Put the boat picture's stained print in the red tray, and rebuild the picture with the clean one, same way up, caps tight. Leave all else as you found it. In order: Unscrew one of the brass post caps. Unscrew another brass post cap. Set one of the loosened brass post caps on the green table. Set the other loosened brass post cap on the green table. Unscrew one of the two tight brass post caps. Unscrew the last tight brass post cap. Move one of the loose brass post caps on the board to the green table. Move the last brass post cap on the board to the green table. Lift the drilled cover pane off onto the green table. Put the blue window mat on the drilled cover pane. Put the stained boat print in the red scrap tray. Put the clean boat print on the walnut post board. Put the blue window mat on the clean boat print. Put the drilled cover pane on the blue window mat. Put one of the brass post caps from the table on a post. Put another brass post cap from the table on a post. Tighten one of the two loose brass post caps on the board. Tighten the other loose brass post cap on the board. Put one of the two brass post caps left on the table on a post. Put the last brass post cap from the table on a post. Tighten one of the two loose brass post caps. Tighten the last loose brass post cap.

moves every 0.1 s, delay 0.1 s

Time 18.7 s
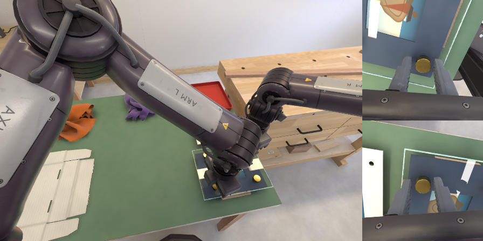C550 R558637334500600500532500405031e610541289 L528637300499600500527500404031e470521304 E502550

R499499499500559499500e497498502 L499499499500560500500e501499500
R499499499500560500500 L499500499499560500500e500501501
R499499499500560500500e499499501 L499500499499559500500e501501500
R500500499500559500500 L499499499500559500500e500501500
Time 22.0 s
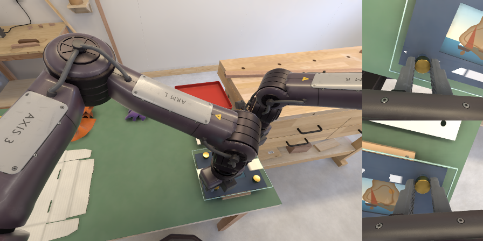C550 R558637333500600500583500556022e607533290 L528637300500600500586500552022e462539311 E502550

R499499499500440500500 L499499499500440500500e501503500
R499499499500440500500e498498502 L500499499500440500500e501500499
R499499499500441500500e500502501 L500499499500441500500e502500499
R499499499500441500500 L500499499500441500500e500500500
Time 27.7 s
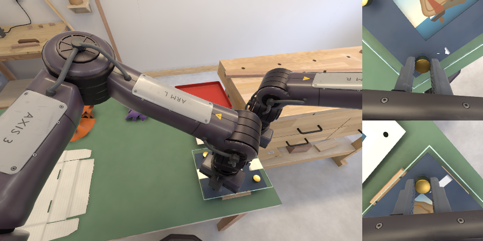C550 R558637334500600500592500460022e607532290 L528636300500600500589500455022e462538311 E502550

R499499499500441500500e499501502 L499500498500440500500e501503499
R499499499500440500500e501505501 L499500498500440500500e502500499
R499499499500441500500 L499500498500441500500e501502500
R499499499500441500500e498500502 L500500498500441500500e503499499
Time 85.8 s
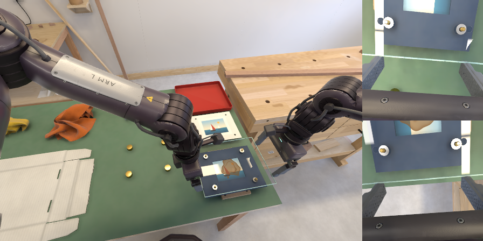C550 R573633322479598496481500598110e626541266 L513633311521598504519500402110e434528310 E502550

hold
hold
R489498500 L498497502
R482498501 L490497503
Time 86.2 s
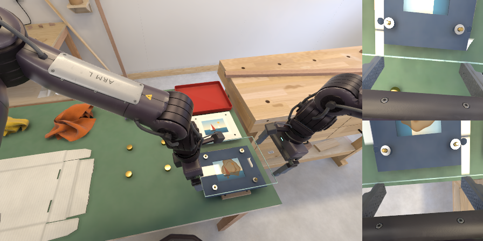C550 R573632322479598496481500598110e626541266 L513632311520598504519500402110e433527309 E502550

R470498503e489493520 L479498505e478498495
R459498505 L468498507e468496491
R449498507 L458498509e459496485
R443499508 L451498510
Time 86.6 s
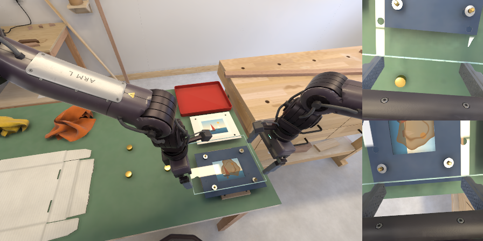C550 R563632324479598496482500598110e622539273 L503632313521598504519500402110e423526307 E502550

R440499509 L448498510
R439498509 L448498510e449508472
R439498509 L448498510e449520469
R439498509 L448498511e453523466
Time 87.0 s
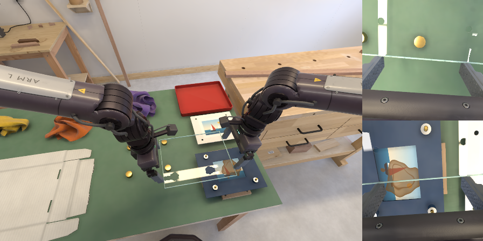C550 R541632328479598496482500598110e610537288 L480632317521598504519500402110e403527296 E502550

R439498509 L448499511e458522463
R439498509 L448500510e465522463
R443501507 L453501509e473520467
R450503507 L459503508e482517474
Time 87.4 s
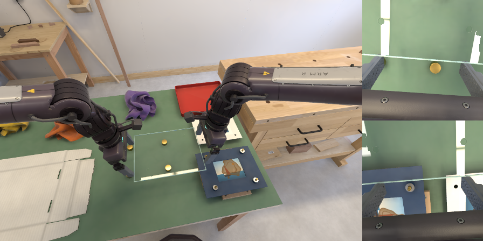C550 R517632333480598496482501598110e592538302 L456632321521598504519500402110e384537279 E502550

R461508505 L470509506
R471513503 L480514504
R483516501 L492516503
R491516499 L500516501500500499500
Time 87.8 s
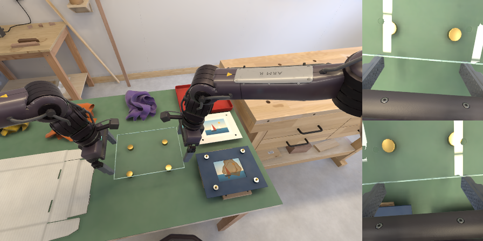C550 R502636336480598496481501598110e579541308 L441636324521598504519500402110e379542270 E502550

R495512498 L504511500
R496507498 L504506500
R496502498 L504502500
L504500499
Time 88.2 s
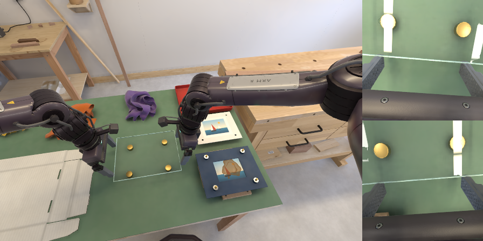C550 R500642336479598496481501598110e576545308 L439642324521598504519500402110e379544271 E502550

hold
hold
R496500498 L505500499
R497502497 L505502499
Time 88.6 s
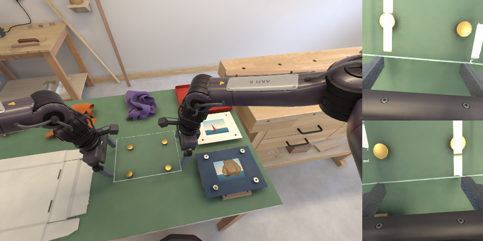C550 R500643336479598496481500598110e576545309 L439643324521598504519500402110e379544271 E502550

R497505497 L505504499
R497506497 L505506499
R497506497 L505506499
R496505498 L505505499
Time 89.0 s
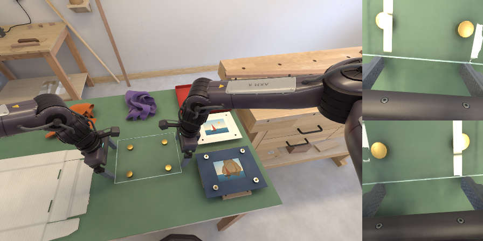C550 R500645335479598496481500598110e576546309 L440646324521598504519500402110e379545272 E502550

R496503498 L505502499
L505500499
R497499498 L505499500
hold
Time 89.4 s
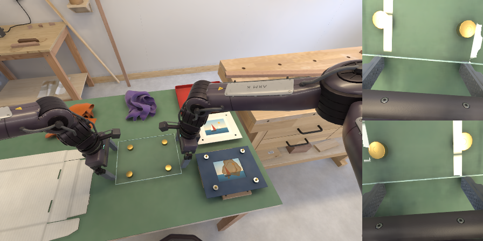C550 R500647335479598496481500598110e576547309 L440647324521598504519500402110e379545272 E502550

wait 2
L504498500
R499499498 L503498499
R501498499 L501498499
R503497499 L498497499
R505494500 L497493498
